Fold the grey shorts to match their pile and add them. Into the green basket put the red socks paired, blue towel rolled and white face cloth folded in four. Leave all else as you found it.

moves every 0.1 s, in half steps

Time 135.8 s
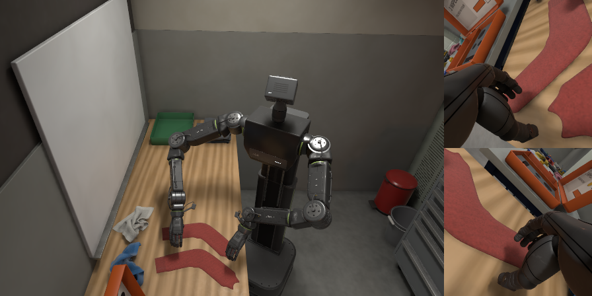C536 R457796469501599487505487401050t513508604i517571605m504570605r490570602l477573592e451720564 L520796454500600492569506572050t513492604i517430605m503429605r489429602l477427591e599721445

R454506556514490503500 L479506537508498500500
R458506554514490501500 L479508537508496500500
R458508552514490501500 L481510535508496500500
R460510550512490500500e497490516 L481512537508496500500
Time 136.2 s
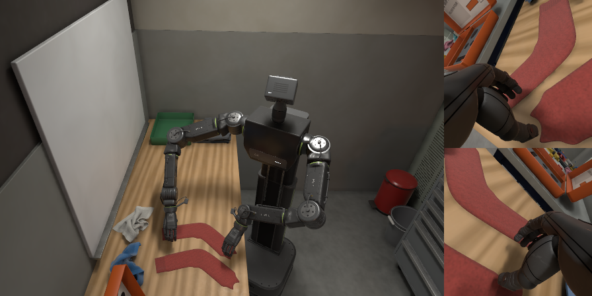C536 R448798479500600495510495401050t513508604i517571605m504570605r490570602l477573592e449715567 L516798460501600497567502574050t513492604i517430605m503429605r489429602l477427591e595724448

R464512549510490500500e499498516 L481514535508496500500
R466522545508490500500e503508514 L483522533
R470532539504492500500e506520508 L487532530502496502500
R479534531502492502500 L491534526
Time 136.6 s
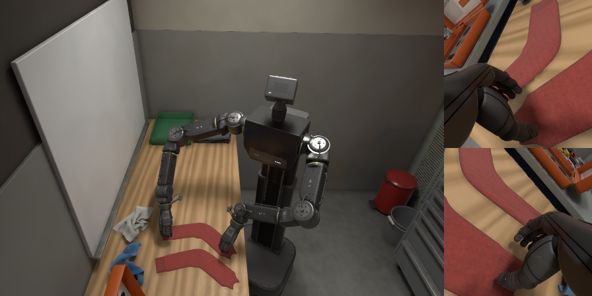C536 R442801487501600500516500401050t513508604i517571605m504570605r490570602l477573592e449716569 L513801466500600500566500575050t513492604i517430605m503429605r489429602l477427591e591728451

R487530524 L495532520
R493520514 L498520512e486508511
Le490502506
R502502502500500500500
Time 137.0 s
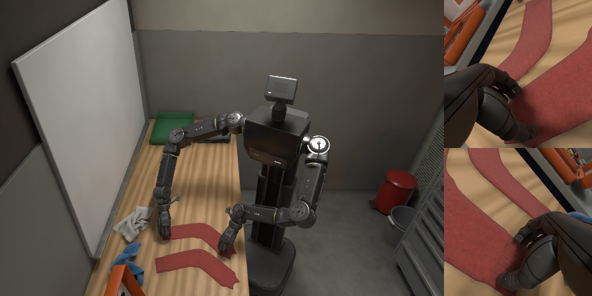C536 R440806490500600500518500402050t513508604i517571605m504570605r490570602l477573592e450719570 L512806468500600500565500576050t513492604i517430605m503429605r489429602l477427591e588730453

hold
hold
hold
R502504502 L502506500
R502510500 L502512500
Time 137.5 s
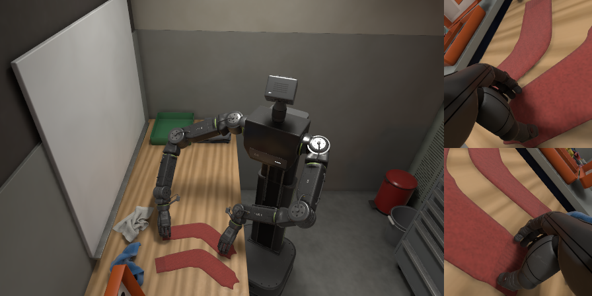C536 R440806490500600500518500402050t513508604i517571605m504570605r490570602l477573592e450719570 L512806468500600500565500576050t513492604i517430605m503429605r489429602l477427591e588730453

R504510500 L502512500
hold
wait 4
R502498500 L502500500
R502500500 L502502500
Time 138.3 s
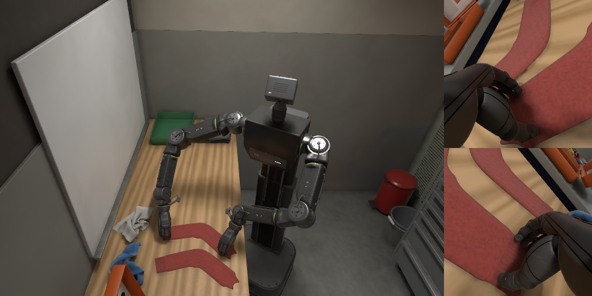C536 R440808490500600500518500402050t513508604i517571605m504570605r490570602l477573592e451720569 L512808468500600500565500576050t513492604i517430605m503429605r489429602l477427591e588731454

R502502500 L502504500
R502504500 L504506502
R502504502 L504506502
R504504502 L504506502
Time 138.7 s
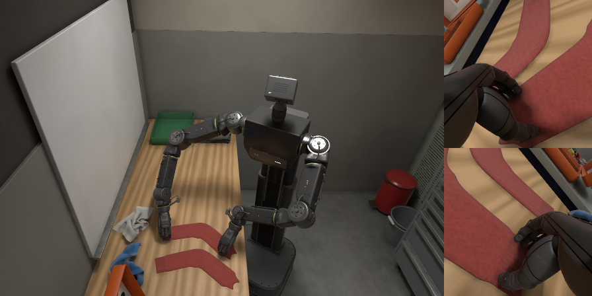C536 R440808489500600500518500402050t513508604i517571605m504570605r490570602l477573592e451721569 L512809468500600500565500576050t513492604i517430605m503429605r489429602l477427591e588732454

L502506500
L502508500
R502502500 L502506500
Rm500501500
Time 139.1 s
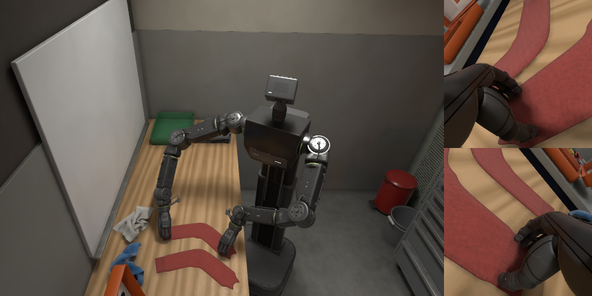C536 R440809490500600500518500402050t513508604i517571605m504570605r490570602l477573592e451721569 L511809468499600499565501576050t513492604i517430605m503429605r489429602l477427591e588732454

hold
Li500499500
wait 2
R502502500t500506500i500495500m500495500r500495500l500495500 L504504500t500495500i500505500m500505500r500505500l500506500
hold
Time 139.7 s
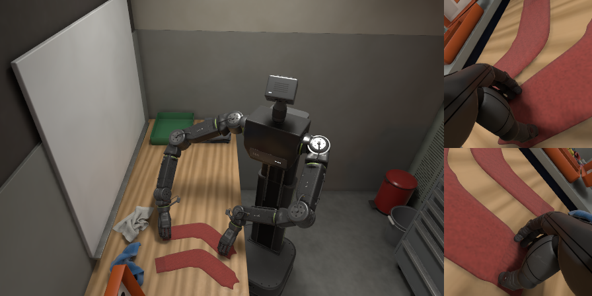C536 R440809489500600500518500402046t513510604i517569605m504568605r490568602l477570592e451721569 L512809468500600499565501576048t513491604i517431605m503431605r489432602l477431591e588732454

Rr500495500l500495500 Lt500495500r500505500l500506500
R502504502t500504500i500495500m500495500r500495500l500495500 Lt500495500i500505500m500504501r500505500l500506500
Rt500504500i500495500r500495500l500495500 L502504502i500505500m500504501r500505500l500506500
R502502504t500504500i500495500m500496500r500495500l500495500 Lt500495500i500505500m500504500r500505500l500506500
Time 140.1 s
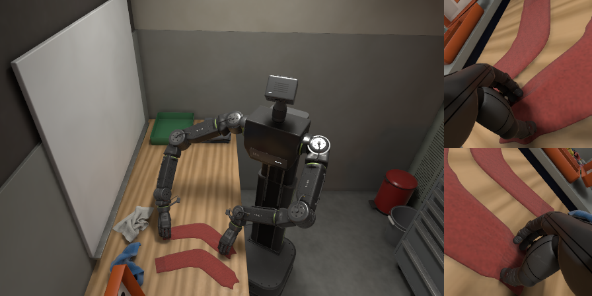C536 R440809489500600499518499402037t513515604i517565605m504563605r490562602l477564592e451721569 L512809468499600499565501576039t513487604i517436605m503436605r489438602l477438591e588732454

Rt500504500i500495500m500496500r500495500l500495500 L502504502t500496500i500505500m500505500r500505500l500506500
Rt500504500i500495500m500496500r500495500l500495500 Lt500495500i500505500m500505500r500505500l500505500
Rt500504500i500494500m500496500r500495500l500495500 Lt500495500i500505500m500504500r500505500l500505500
Rt500504500i500494500m500496500r500495500l500495500 Lt500495500i500506500m500504500r500505500l500505500
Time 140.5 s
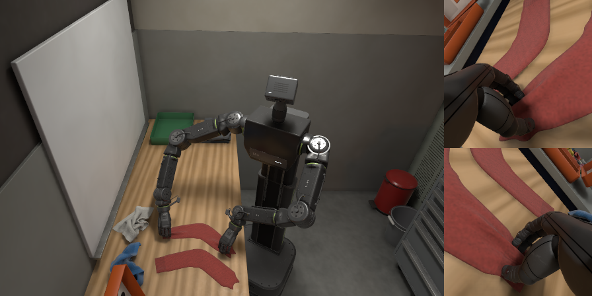C536 R440809490500600500518500402028t513519604i517561606m504558605r490556602l477558592e451721569 L511809468500600500565501576030t513483605i517441606m503441605r489444602l477445591e588732454

Rt500504500i500494500m500496501r500495500l500495500 Lt500495500i500506500m500504500r500505500l500505500
Rt500504500i500494500m500496501r500495500l500495500 Lt500495500i500506500m500504501r500505500l500505500
Rt500505500i500494500m500495500r500495500l500495500 Lt500494500i500506500m500504501r500505500l500505500
R502504502t500505500i500493500m500495500r500495500l500495500 Lt500494500i500506500m500505500r500505500l500505500
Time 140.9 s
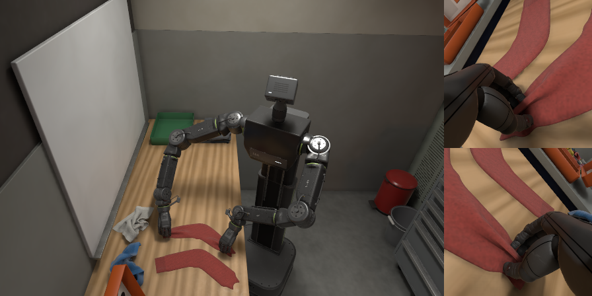C536 R440809489500600500518500402018t513523605i517555606m504553605r490549602l477551592e451721569 L511809468499600500565501576018t513477605i517447606m503446605r489450602l476451592e588732454

Rt500505500i500493500m500495500r500495500l500495500 Lt500494500i500507500m500505500r500505500l500505500
Rt500505500i500493499m500495500r500495500l500495500 L504504502t500494500i500507500m500505500r500505500l500505500
R502504502t500505500i500492499m500495500r500495500l500495500 Lt500494499i500507499m500505500r500506500l501505500
R502502502t500505500i500493500m500495500r500495500l500495500 L504504500t500494500i500508499m500505500r500506500l501505500
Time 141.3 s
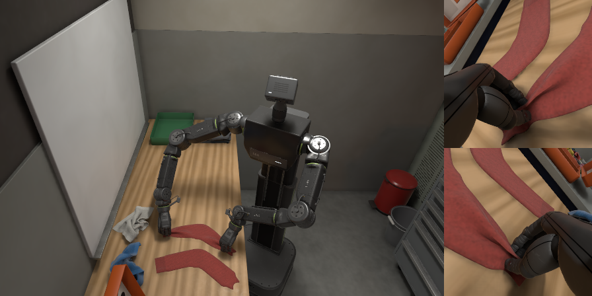C536 R440809489500600500518500402006t513528605i517547606m504547605r490543602l477545592e451721569 L511809468499600500565501576005t513471605i517455606m503453605r489457603l477458592e588732454

Rt500506500i500494500m500495500r500495500l500495500 Lt500494500i500507499m500505500r500506500
Rt500506500i500492499m500495500r500496500l500496500 Lt500494500i500506499m500505500
R502504502t500507500i500492498m500494500 Lt500493499i500506498m500505500
Rt500506499m500494499 Lt500497499i500503499m500506500
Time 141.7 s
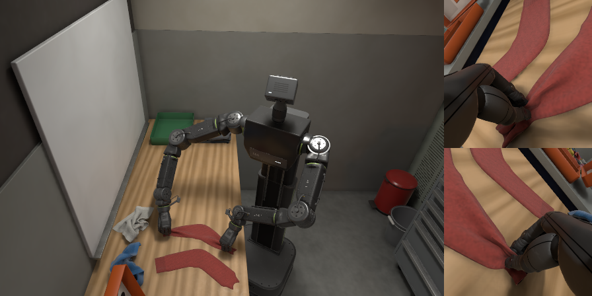C536 R440808489500600500518500402001t513530606i518544606m504543607r490539603l477540592e451721569 L512809468500600500565500576000t513470606i518457606m503457606r489461603l477460592e588732454

Rt501514496i500493498m500496498 Lt500488497i499506498m500502499
R502504502t503530487i498484493m500492495 Lt502473489i498514494m501506497
Rt505542476i497477488m501488493 Lt505460478i497522489m501509494
Rt506544472i496475486m501487492 Lt506457472i497525486m501511493
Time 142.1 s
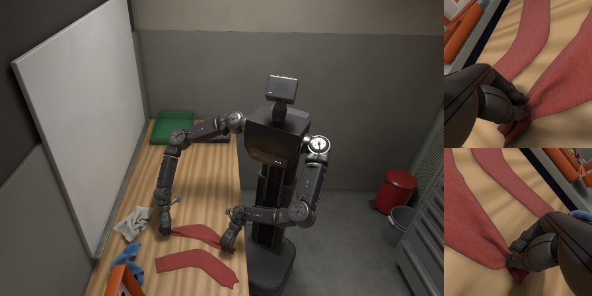C536 R440808490500600500518500402000t512532606i519543606m502542606r490539603l477540592e451721569 L512809468500600500565500576000t514468606i519456606m505458606r489461603l477460592e588732454

R500502500
Lt505458473
hold
hold
L502506500i497526486
hold
L502504500
R502504500
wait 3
R502502500 L502506500
hold
hold
L502504500
hold
R502504500
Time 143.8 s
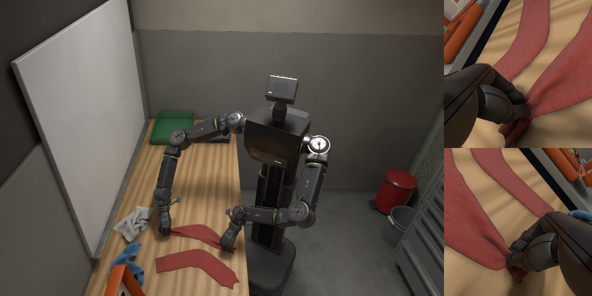C536 R440808490500600500518500402000t512533605i518543606m504543606r490539603l477540592e451721569 L512809468500600500565500576000t514467605i518456606m504459605r489462603l477460592e588732454

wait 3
R502494500 L504496498
R502484498 L504484496
R502470492 L504472492
R505462486500498500500 L504462488500498498500
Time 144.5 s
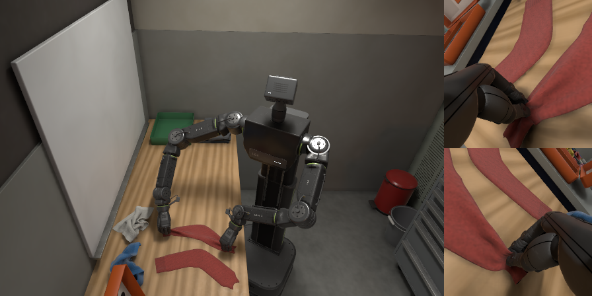C536 R440806489500600500518500402000t512533605i518543606m504543606r490539603l477540592e450720569 L512806467500600500565500576000t514467605i518455606m504459605r489462603l477460592e589731453

R505462482 L505464484
R503468478 L505470478
R503476470500498500500 L503478474500498500500
R502482462 L503482468
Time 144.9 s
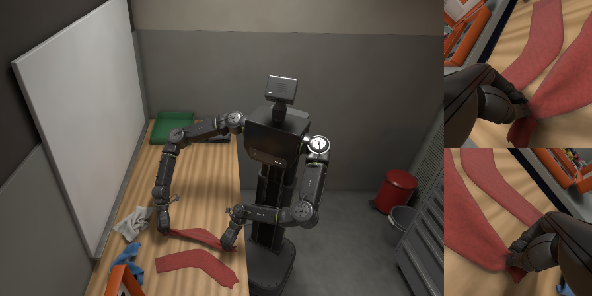C536 R440801485500600500519500402000t512533605i518543606m504543606r490539603l477540592e450717568 L512801463501600500564499577000t514467605i518455606m504459605r489462603l477460592e590728451

R502484456500496500500 L501484464500498500500
R502486454 L504486460500496500500e506480488
R504486450 L504490458
R504490450500498500500 L504490456
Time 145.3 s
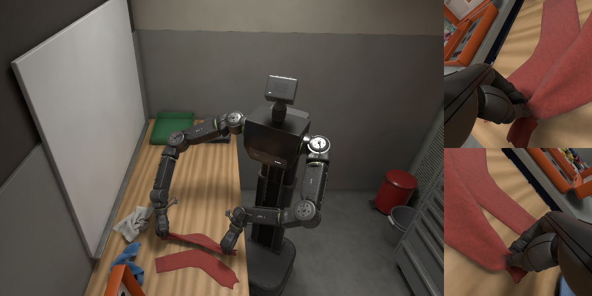C536 R440799477500600500521500402000t512533605i518543606m504543606r490539603l477540592e450718562 L512799457501600500563499578000t514467605i518455606m504459605r489462603l477460592e592725449

R502492450 L504494456500498500500
R502496452498498502500 L504496458
R502496452498498502500 L504498460500498502500
R502498454 L503500462500496502500
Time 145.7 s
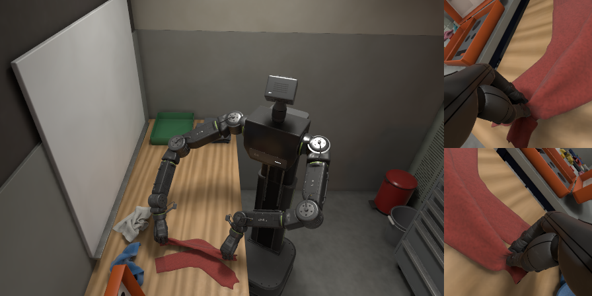C536 R440799468500600500522500402000t512533605i518543606m504543606r490539603l477540592e452720554 L512799449501600500562499578000t514467605i518455606m504459605r489462603l477460592e593724448

R502500456500496500500 L503500462
R502500456 L505502462
R504504456 L504504460500498500500
R504504456500498502500 L504506460498496500500e498494498
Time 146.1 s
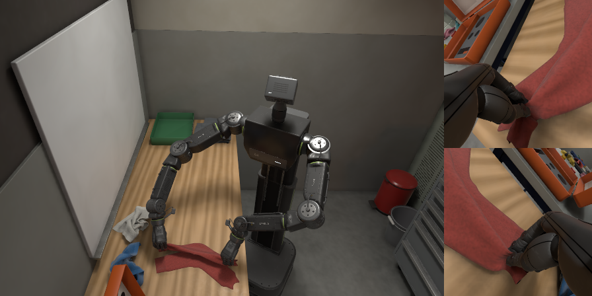C536 R440799460501600500524500403000t512533605i518543606m504543606r490539603l477540592e456723546 L513799443500600500561499579000t514467605i518455606m504459605r489462603l477460592e595723447

R504506458500498502500 L503506464
R503506462 L505506468
R503506470500498500500 L505506474500498500500
R503504478 L505506480
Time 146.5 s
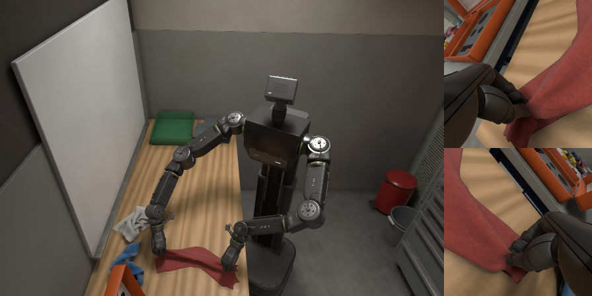C536 R440801454501600500525500403000t512533605i518543606m504543606r490539603l477540592e460725537 L513801437501600500560500580000t514467605i518455606m504459605r489462603l477460592e595722447

R502502488 L502504490
hold
hold
hold
hold
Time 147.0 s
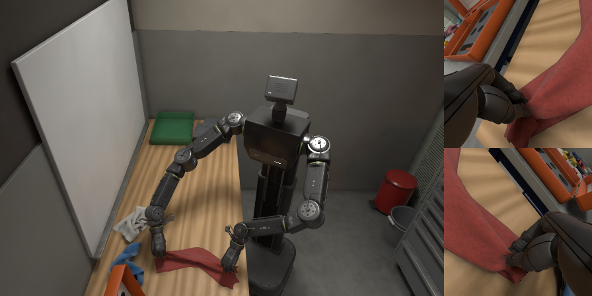C536 R440801453500600500525500403000t512533605i518543606m504543606r490539603l477540592e462726534 L513801436501600500559500581000t514467605i518455606m504459605r489462603l477460592e594723447

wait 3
R504500498 L502502496
R502506492 L500506492
R503512484500498502500 L500514488
R505516480 L501516484500498500500
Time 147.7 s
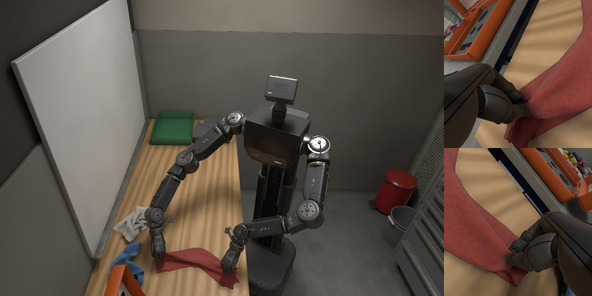C536 R439803451500600500526500403000t512533605i518543606m504543606r490539603l477540592e465727531 L513803435501600500559500581000t514467605i518455606m504459605r489462603l477460592e594723448

R505514480 L501518482500498502500
R507512486 L501516484
R508506494 L500514488
R510502500 L500510492
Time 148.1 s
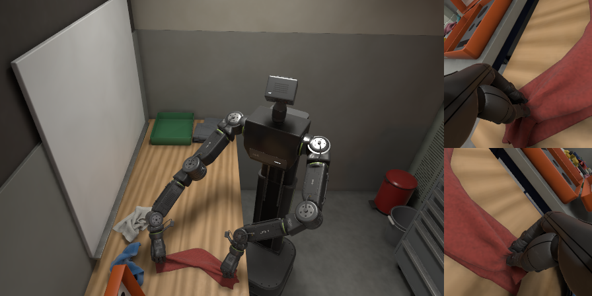C536 R440805448500600500526500403000t512533605i518543606m504543606r490539603l477540592e474728521 L512806432500600500559500581000t514467605i518455606m504459605r489462603l477460592e593725449

hold
hold
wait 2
L502498500500498500500
hold
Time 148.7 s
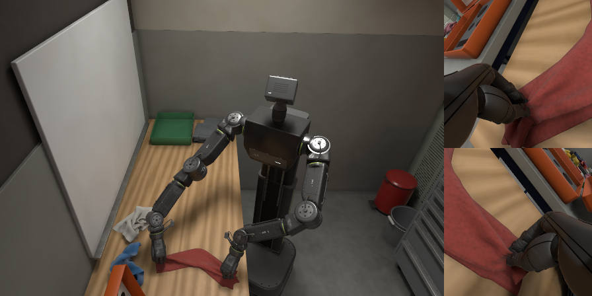C536 R440805448500600500526500403000t512533605i518543606m504543606r490539603l477540592e475728520 L512806431500600500558500581000t514467605i518455606m504459605r489462603l477460592e593725449

R504496504498500500500t506538477i497479489m500490494r499502500l499502500 Lt504464478i497522489m500507495r500498500l499498501
Rt502516492i499497498m499504499r499510501l497511502 Lt501485492i499503498m499494499r499491501l497490502
Rt500488499i499517501m499518500r498523501l499524501 Lt499512500i500484501m500478501r498478501l498476501
R506496504t500476500i499521500m499522500r500526500l501525500 Lt499525500i499478499m500476501r500474500l500476500
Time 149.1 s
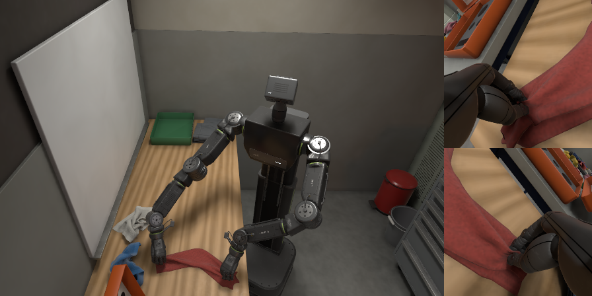C536 R440805448500600500526500403002t512534604i518548606m504550606r488549604l474552594e475728520 L512806431500600500558500582001t514465603i518451607m503451605r488452603l474449594e593726449

Rt500472500i499520499m500518499l503518498 Lt499529500i499478497m501480500r500480499
Rt500484500i500513498m500511499 Lt499517500i500489498r502489499l501492499
Rt500495499i500506499m500504499r501504499l501504499 Lt499505500m500497500r501496499l501495499
Rt500501500
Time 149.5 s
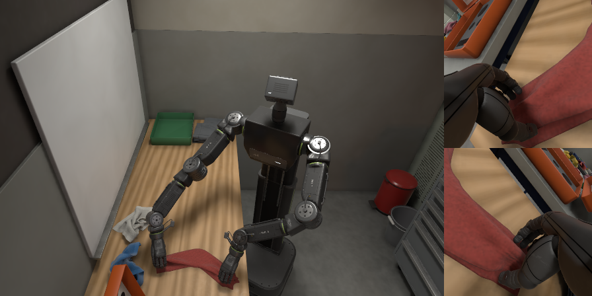C536 R440805448500600500526500403046t513509604i517568605m503568605r489568603l477569592e475728520 L512806431500600500558500582047t512491604i518431605m504431605r489432602l476432593e593726449

Rt500501500 Lt500499500l501498499
hold
hold
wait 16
R504480504t500497500i500502500m500503500r500503500l500503500 L502484500t500503500i500498500m500497500r500497500l500497500
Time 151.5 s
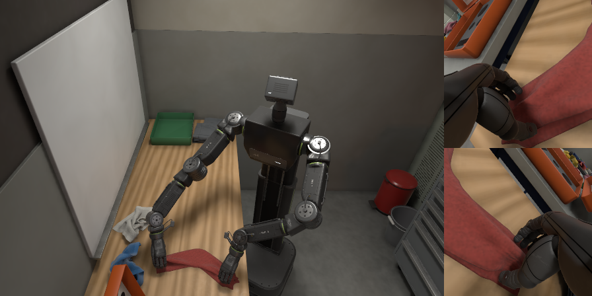C536 R440805448500600500526500403045t512510604i517569605m503568605r490569602l477571592e475728520 L512806431500600500558500582046t512490604i518431605m503432605r489431602l477430592e593726449

R504464504t500493500i500507500m500508500r500507500l500505500 L502468500500502500500t500507500i500493500m500492500r500492500l500495500
R504450506t500493500 L502452502500504500500m500493500r500493500e507468484
R506444510500502500500 L502446504500508500500
R507444514l500502499e448462546 L504444504500514500500l500498500
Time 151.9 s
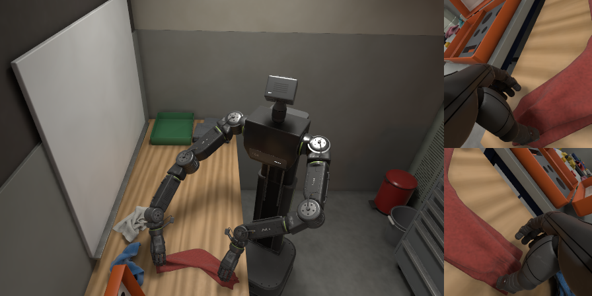C536 R440798448499600500525500403059t512503604i517575605m503576605r490576602l477576592e465725530 L512799432500600500560500580059t512496604i518425605m503425605r489424602l477425592e594721447

R511448520500504500500 L508450504500518500500l500498499
R513452531500504500500 L512454504500524500500
R516456543500504498500 L516456507500526500500
R518460555500504498500 L520460511500526500500
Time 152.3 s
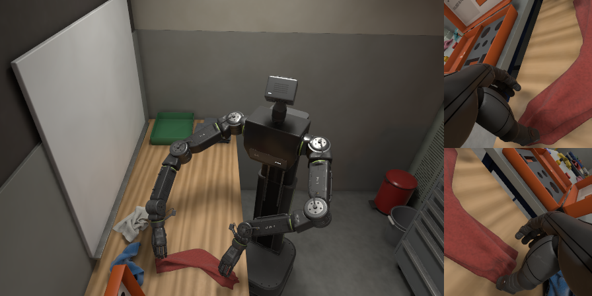C536 R442790453499600500523500403060t512503604i517575605m503576605r490576602l477574592e456718540 L514791432500600500570500571060t512497604i518424605m503425605r489424602l477426592e599716443

R521464565500504498500 L522462513500526500500
R525468575500506500500 L525468515500526500500
R529474585 L527472515500526500500e528470489
R528480589500504498500 L529478515502524500500e526474491
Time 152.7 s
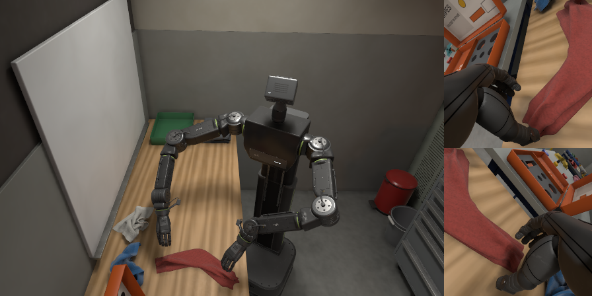C536 R445785466499600500520500402060t512503604i517575605m503576605r490576602l477574592e450712554 L518786434500600499580500560060t512497604i518424605m503425605r489424602l477426592e605711441

R529484585502504498500 L527484515502522500500e524478493
R523490573 L524492513500518500500e522486495
R520494559 L520496509500512500500e516490497
R513496537 L514498507500508500500
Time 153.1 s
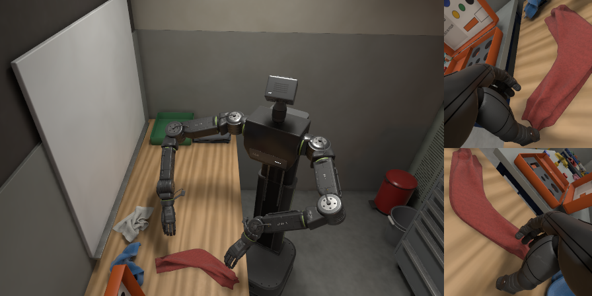C536 R449784478500600500518500402060t512503604i517575605m503576605r490576602l477574592e447708566 L521784436500600500586500551060t512497604i518424605m503425605r489424602l477426592e609708440

R507498518500500500500
hold
hold
hold
R506498496500494500500 L508496500500498502500
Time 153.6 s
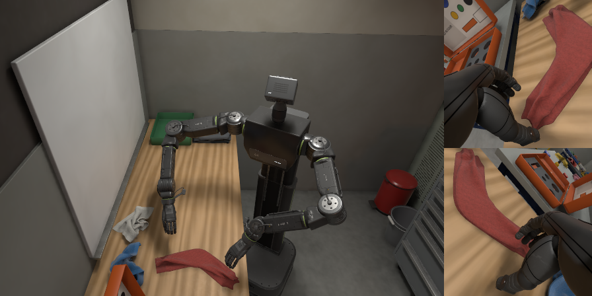C536 R449784479500600500518500402060t512503604i517575605m503576605r490576602l477574592e447707569 L522784437500600500586500550060t512497604i518424605m503425605r489424602l477426592e610707440

R512498492500486500500 L514492501
R518500489500478500500 L522488499500496500500
R525502485500470500500 L528484497500496500500
R527504481500466500500 L532484495500494500500
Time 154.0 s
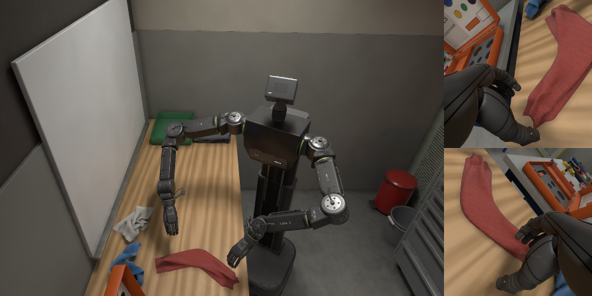C536 R451784477500600500529500404060t512503604i517575605m503576605r490576602l477574592e447709566 L524783436500600500585500552060t512497604i518424605m503425605r489424602l477426592e613707440

R531508479500464500500 L532482495500494500500
R531508479500464500500 L532484495500494500500
R533512479500464500500 L532482495500494500500
R533512477500464500500 L532484497500494500500
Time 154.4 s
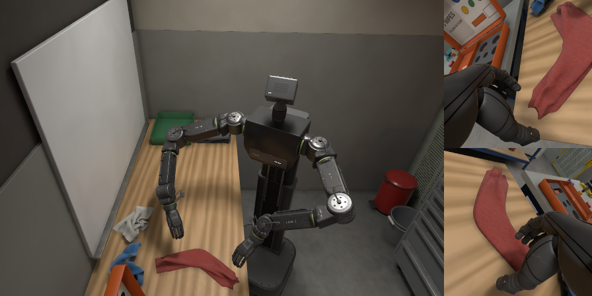C536 R456786474500600500548500412060t512503604i517575605m503576605r490576602l477574592e449712561 L529780435500600500584500555060t512497604i518424605m503425605r489424602l477426592e618705440

R533514475500464500500e514520453 L532482495500494500500
R535516475500464500500e514516447 L532482497
R537516473500464500500e518522447 L532482495500494500500
R537516473498466500500e518520447 L532484497
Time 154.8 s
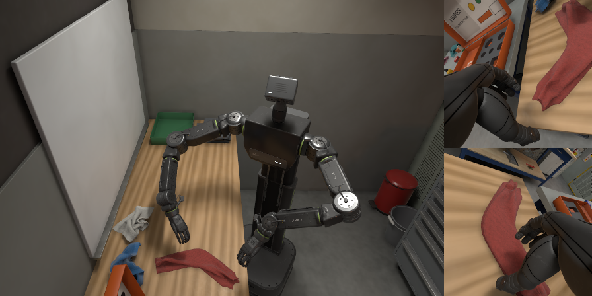C536 R461789469500600500566500425060t512503604i517575605m503576605r490576602l477574592e451715553 L535777435500600500582501557060t512497604i518424605m503425605r489424602l477426592e623703440

R537518473500466500500e524528447 L532482495500494500500
R537518473498466500500e524524441 L532482495500494500500
R539520472500464500500 L532482495502494500500
R541526472500464500500 L532484497502494500500
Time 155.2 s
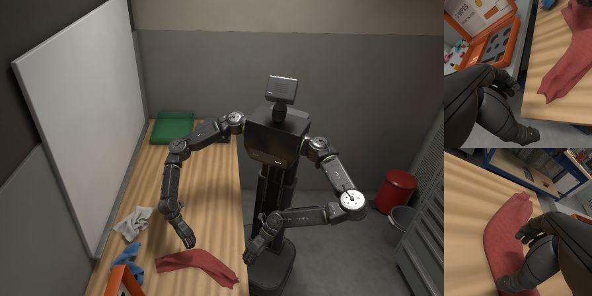C536 R468792465500600500580500440060t512503604i517575605m503576605r490576602l477574592e455719544 L540774433499600500580501560060t512497604i518424605m503425605r489424602l477426592e629702441

R543530470500464500500 L530484497500494500500
R543536470500464500500 L530482497500494500500
R545538468500464500500 L530482495500494500500
R543540468500466500500 L530484497e522482505
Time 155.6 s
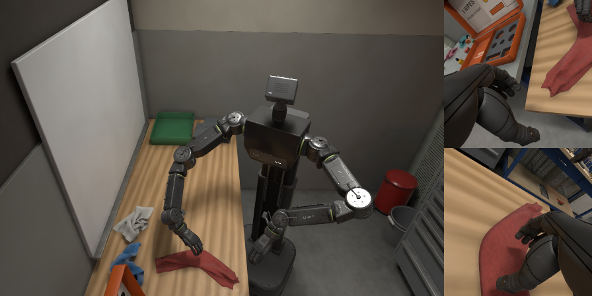C536 R475798459500600500591500458060t512503604i517575605m503576605r490576602l477574592e462724533 L545772433499600500578501563060t512497604i518424605m503425605r489424602l477426592e634700442

R541540470500470500500 L528486497500496500500e518484505
R535534475498476502500 L522488499500496500500e518490505
R527524483498482502500 L516490499
R516514491
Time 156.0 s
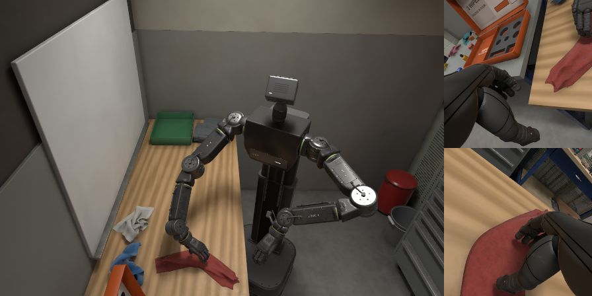C536 R481804454500600500596500473060t512503604i517575605m503576605r490576602l477574592e473728522 L549770432499600500576500565060t512497604i518424605m503425605r489424602l477426592e638698443

R508506498 L504496502
hold
R502498504500500500500
hold
hold
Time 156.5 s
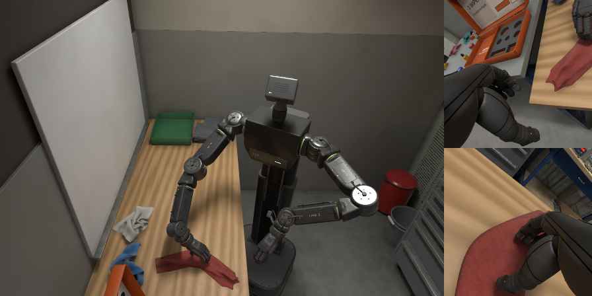C536 R482805453500600500597500475060t512503604i517575605m503576605r490576602l477574592e475729521 L549769432499600500576500565060t512497604i518424605m503425605r489424602l477426592e638698443

hold
hold
R500498504 L500498504
hold
hold
R500498504
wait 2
R502504504
R502510504
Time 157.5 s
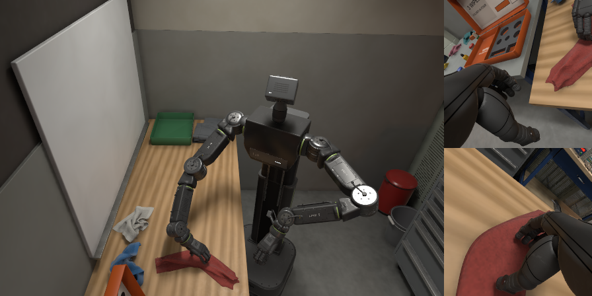C536 R481806454500600500597500475060t512503604i517575605m503576605r490576602l477574592e475729521 L549769432499600500576500565060t512497604i518424605m503425605r489424602l477426592e638698443

R502510504
hold
hold
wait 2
R500500504
